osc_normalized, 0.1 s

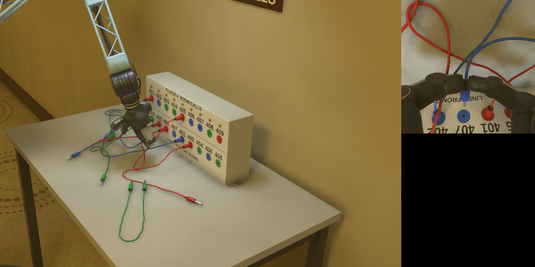R 675 -44 71, 30 16 -94, -17 98 11, 1, tips 0 -17 158, 30 113 167, 0 8 160, -30 120 160. Base. Camera 137 -1589 888, 40 81 -43, 90 -43 3

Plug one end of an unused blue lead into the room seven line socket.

[0.000, 0.000, 0.000, 0.000, 0.000, 0.000, 1.00, 0.000, 0.000, 0.000, 0.000, 0.000, 0.000, 0.000, 0.000, 0.000, 0.000, 0.000, 0.000, 0.000, 0.000, 0.000]
